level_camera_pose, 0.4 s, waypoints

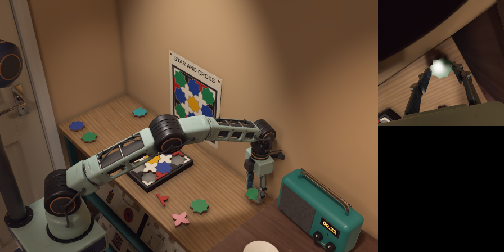R 249 1195 1126, 0 100 0, 41 0 -91, 64. Base. Camera 1241, 0 62 78, 100 0 0
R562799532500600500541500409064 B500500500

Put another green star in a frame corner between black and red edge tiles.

R553790538500600500540500408055
